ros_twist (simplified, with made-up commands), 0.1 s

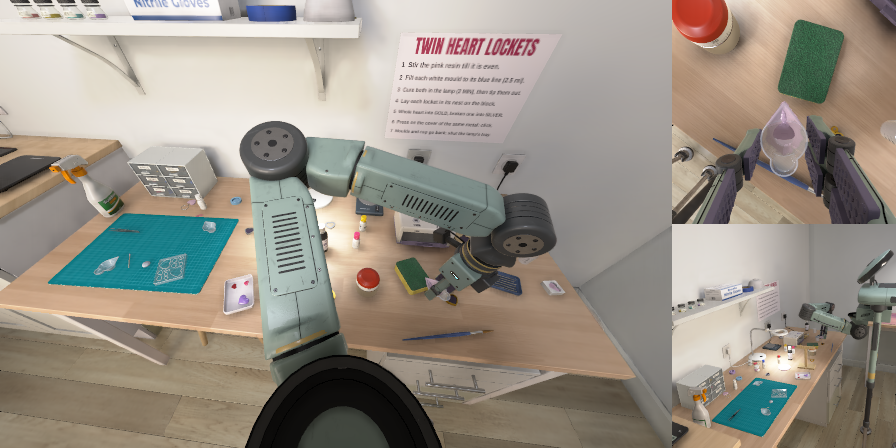R 512 -212 107, 14 10 -98, 60 -80 0, 41. Base. Head 4 45. Camera 237 6 575, 70 5 -71, 7 -100 0

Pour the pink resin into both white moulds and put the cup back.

twist: {linear: {x: 0.000, y: 0.000, z: 0.000}, angular: {x: 0.00, y: 0.00, z: 0.00}}
gripper: {position: 0.039}
cmd_vel: {linear: {x: -0.023, y: 0.150}, angular: {z: 0.01}}
head: {pan: 0.00, tilt: 0.00}
